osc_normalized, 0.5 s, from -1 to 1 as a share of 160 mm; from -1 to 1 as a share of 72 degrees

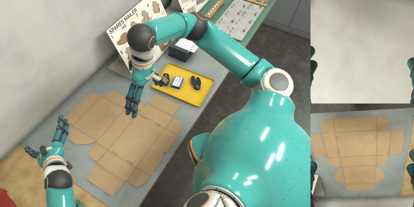R 371 19 1188, 0 0 -100, 0 100 0, 126, tips 0 -75 146, 12 74 147, -12 74 147. L 611 260 1078, 83 -46 -31, 36 87 -34, 126, tips 0 75 145, 12 -74 147, -12 -74 147. Base. Camera 35 472 1881, 33 -51 -79, -84 -54 -1

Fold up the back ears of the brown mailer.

[0.000, 0.000, 0.000, 0.000, 0.000, 0.000, -1.00, 0.000, 0.000, 0.000, 0.000, 0.000, 0.000, 0.000, 0.000, 0.000, -0.260, -0.530, -0.320, 0.038, 0.362, -0.067, -1.00, 0.000, 0.000, 0.000, 0.000, 0.000, 0.000, 0.000, 0.000, 0.000, 0.000, 0.000, 0.000]
